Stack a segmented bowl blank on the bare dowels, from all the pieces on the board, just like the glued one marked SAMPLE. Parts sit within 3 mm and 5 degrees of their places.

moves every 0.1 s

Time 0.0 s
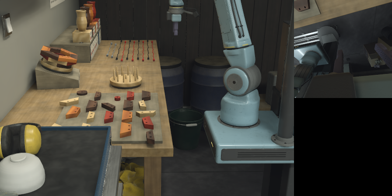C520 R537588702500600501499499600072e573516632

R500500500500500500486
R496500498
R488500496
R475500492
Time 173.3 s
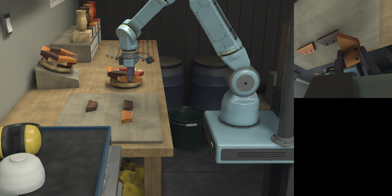C520 R485625641502600500520500598037e543525614

R505501560500467500500e495507533
R505501560501467500500
R504502560501467501500
R505503559500470501500
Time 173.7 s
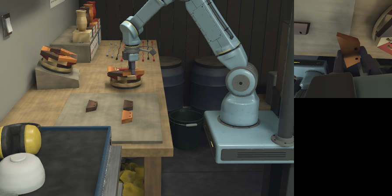C520 R488625671501600501464499593037e541529629

R505503558500474500500
R504504550500482500500
R503505540500490501500
R502506527
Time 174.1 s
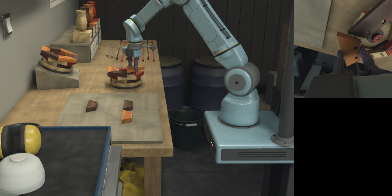C520 R489627693501600501440499580037e540534644

R502506516501499500500
R501504506
R500501502
hold
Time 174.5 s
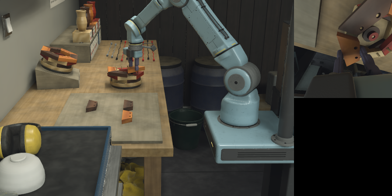C520 R490629697501600502439499579037e539536646

hold
hold
R500499499500500499500
R500498499500500498500
R499501499500500498500
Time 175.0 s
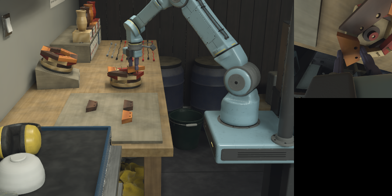C520 R490628697502600502439500579037e539536646

R499504500
R499505500
R499505500
R500506500
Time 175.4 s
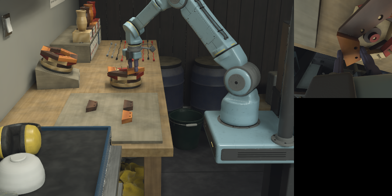C520 R489631697503600502439500579037e538537646

R500506500
R500506500
R500506500
R500505500
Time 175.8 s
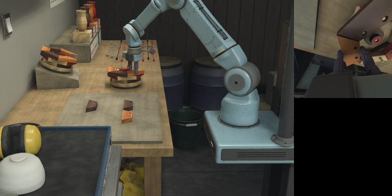C520 R489633697503600502439500579037e537538647

R500503500
hold
hold
R500500500500500500510
R500500500500500500508
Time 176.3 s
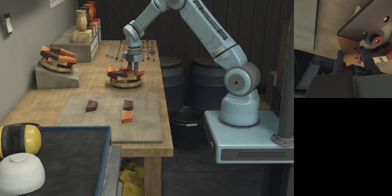C520 R489634697503600502439500579037e537539647

hold
hold
hold
hold
R501493499
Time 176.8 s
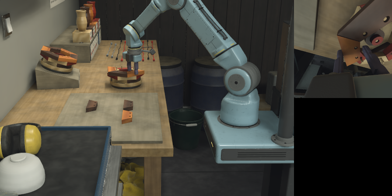C520 R489633697503600502439500579045e537539647

R501486496500500500503
R501483488500498500500
R500484479500496500500
R499487467500490500500
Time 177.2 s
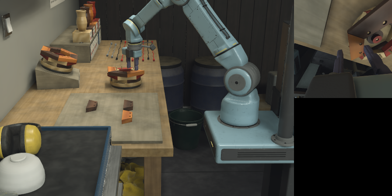C520 R490627692503600502436500577048e540534643

R500492458500485500500
R499495454499482500500
R499497454499481500500
R500499455499481501500
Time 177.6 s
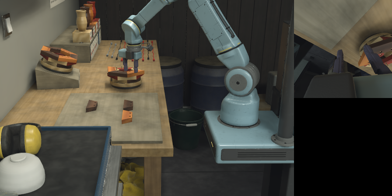C520 R489624670502600502417500556048e545528634

R500499455499482501500
R500500456499482500500
R499502455499482500500
R499504455499482500500e503495482
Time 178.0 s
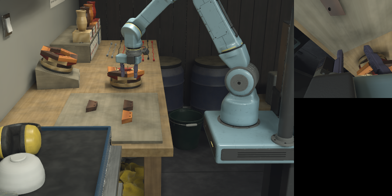C520 R489625653500600501406500534048e549524627

R500506456499482500500
R499510457499482500500
R500514460499483500500
R500521467499487500500
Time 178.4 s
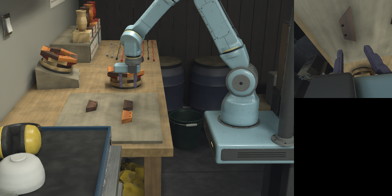C520 R489630632500600500400500504048e548523621

R500524476499492500500
R500520487500496500500
R500513495
R500507499
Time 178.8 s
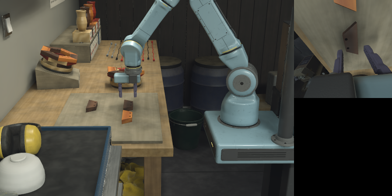C520 R489638627500600500400500499048e543526620

hold
hold
hold
R499504500
R499508500
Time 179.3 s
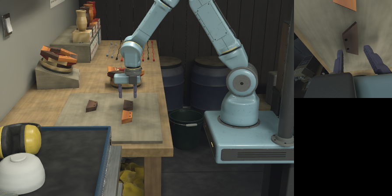C520 R489639627500600500400500499048e542526620

R499512500
R499514500
R499515500
R500514500
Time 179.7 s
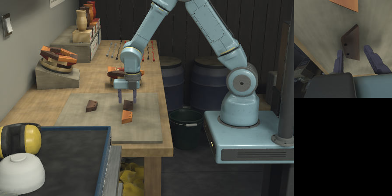C520 R489645627501600500400501499048e538529621

R499510500
R498508500500500500460
R498505500500500501460
R500503500500500501460
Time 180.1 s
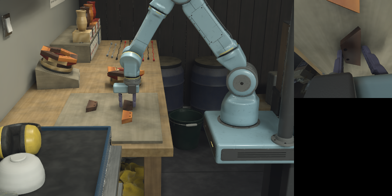C520 R488648627500600500400500499038e536531621

R501501500500500500462
hold
hold
hold
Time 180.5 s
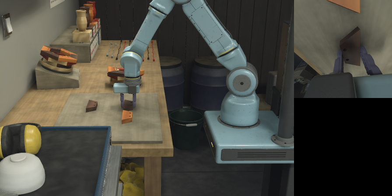C520 R488648627500600500400500499037e536531621

hold
R500494500
R500485500
R499472503
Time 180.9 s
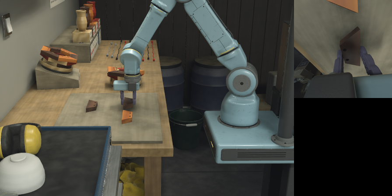C520 R488644627500600500400500499037e538529621

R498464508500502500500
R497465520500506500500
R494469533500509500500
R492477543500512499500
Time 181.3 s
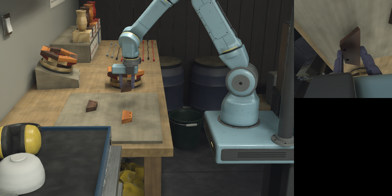C520 R486629638500600500400500510037e546525623

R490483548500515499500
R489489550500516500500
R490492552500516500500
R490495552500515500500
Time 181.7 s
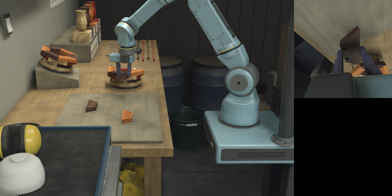C520 R482625660501600500406501533037e544527630

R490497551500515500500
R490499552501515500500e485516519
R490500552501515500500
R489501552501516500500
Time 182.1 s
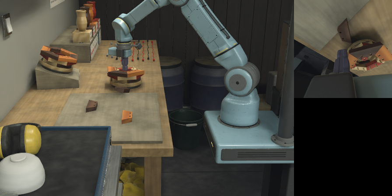C520 R477624683501600500416500554000e537534640

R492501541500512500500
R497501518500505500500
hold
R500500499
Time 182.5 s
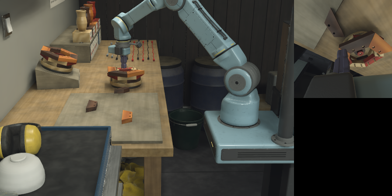C520 R476624690501600500420501560000e534539645

hold
R500500500500500500540
R501498496500500500540
R502495492500499499540
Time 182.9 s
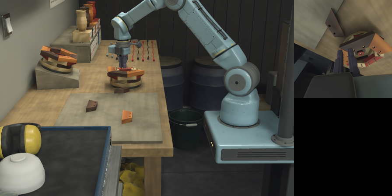C520 R476624689501600500420501560018e535539645

R503495484502496497537
R503497477503494496500
R504503477503493496500
R504509481502493495500
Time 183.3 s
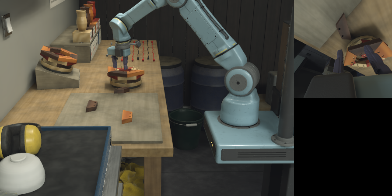C520 R478624681507600505415503553049e535536639

R503516486503493495500
R502523489503493495500
R501526493503493495500
R501526497503494496500
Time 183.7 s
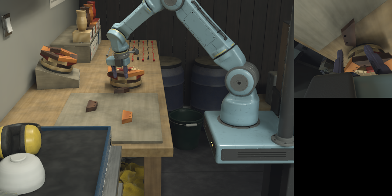C520 R478634676513599510411508544049e531538636

R501520499502496498500
R501512500
R500506500
hold
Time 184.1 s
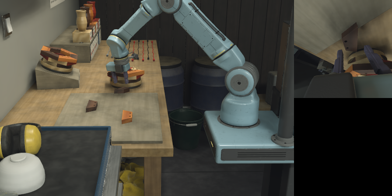C520 R479639676514598512410508542049e528541636

R500500500
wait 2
R500503500
R501507501501500501500
R501511501
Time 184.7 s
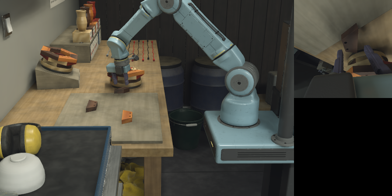C520 R479641677513598512410507542049e528541636

R502513501
R501514502
R502514502
R501511502501500501500
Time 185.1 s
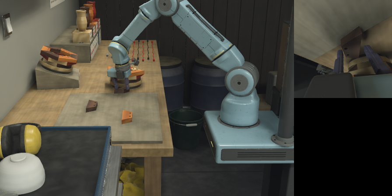C520 R480647677513598512410507542049e526543638

R500508501501500501460
R499506501500500500460
R500504501500500500460
R500501500500500500460
